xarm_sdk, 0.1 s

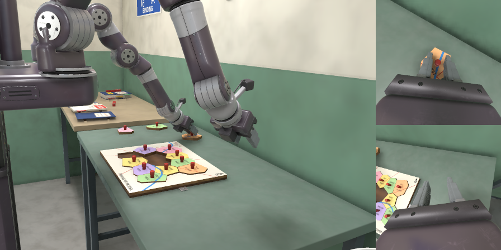R 470 -366 191, 70 33 -64, 43 -91 0, 42. L 648 261 34, 74 30 -61, 38 -92 1, 30. Base. Camera -36 -1005 431, 45 86 -25, 89 -46 2
right.set_servo_cartesian([470.4, -365.9, 191.4, -179.8, -50.4, 25.0])
right.set_gripper_position(383)
left.set_servo_cartesian([647.6, 261.3, 34.0, 179.3, -52.5, 22.9])
left.set_gripper_position(269)
base.move(0.0, 0.0, 0.0)

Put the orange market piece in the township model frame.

right.set_servo_cartesian([470.4, -365.7, 191.5, -179.9, -50.4, 25.1])
left.set_servo_cartesian([647.3, 261.4, 34.4, 179.3, -52.5, 22.9])
left.set_gripper_position(0)
base.move(-0.1, -0.1, 0.0)
